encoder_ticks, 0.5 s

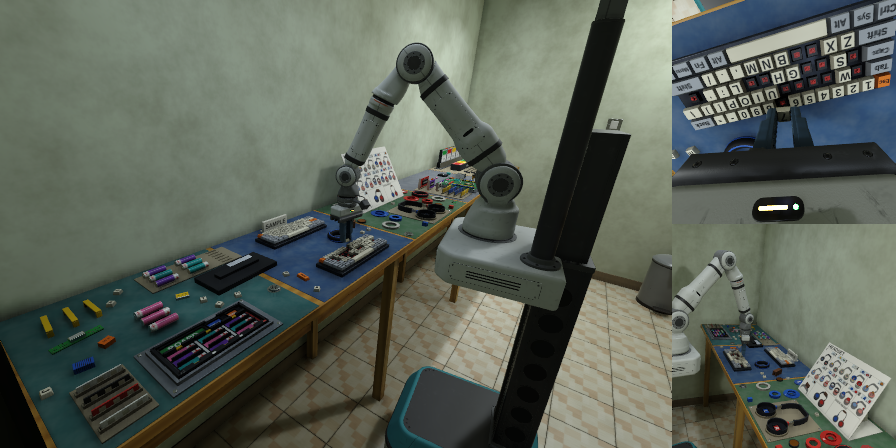R joints -11 36 121 0 23 -150, 495 83 62, -1 0 -100, 32 95 0, 17. Torso joints 592. Base. Camera 35 1050 523, 43 -83 -36, -88 -47 3
1925,2460,3426,2047,2311,340,17,592,0,0,2048

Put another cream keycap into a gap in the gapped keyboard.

1927,2485,3429,2048,2285,238,8,592,0,0,2048
